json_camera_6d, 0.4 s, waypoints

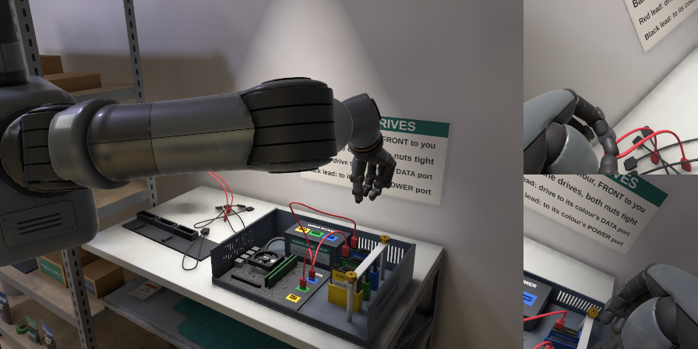R 221 42 924, -7 91 42, 73 -24 64, 19, tips 17 29 123, 25 65 125, 6 64 125, -13 40 67. L -201 -23 1435, 21 94 25, -81 31 -49, 0, tips 18 -38 107, 24 -50 109, 6 -44 66, -13 -42 58. Base. Camera 636, -3 -94 -34
{"right": {"position": [0.221, 0.042, 0.924], "rotation": [-0.683, -0.352, 0.641, 0.727, -0.237, 0.644], "gripper": 0.019, "thumb": [0.017, 0.029, 0.123], "index": [0.025, 0.065, 0.125], "middle": [0.006, 0.064, 0.125], "ring": [-0.013, 0.040, 0.067]}, "left": {"position": [-0.201, -0.023, 1.435], "rotation": [0.546, 0.099, -0.832, -0.811, 0.313, -0.495], "gripper": 0.000, "thumb": [0.018, -0.038, 0.107], "index": [0.024, -0.050, 0.109], "middle": [0.006, -0.044, 0.066], "ring": [-0.013, -0.042, 0.058]}, "base": [0.000, 0.000, 0.000]}

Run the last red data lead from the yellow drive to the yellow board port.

{"right": {"position": [0.221, 0.042, 0.924], "rotation": [-0.683, -0.351, 0.641, 0.727, -0.238, 0.644], "gripper": 0.019, "thumb": [0.017, 0.029, 0.124], "index": [0.025, 0.065, 0.124], "middle": [0.006, 0.064, 0.125], "ring": [-0.013, 0.040, 0.066]}, "left": {"position": [-0.215, -0.015, 1.441], "rotation": [0.568, 0.089, -0.818, -0.793, 0.323, -0.516], "gripper": 0.000, "thumb": [0.018, -0.041, 0.106], "index": [0.024, -0.046, 0.107], "middle": [0.006, -0.044, 0.066], "ring": [-0.013, -0.041, 0.059]}, "base": [0.000, 0.000, 0.000]}
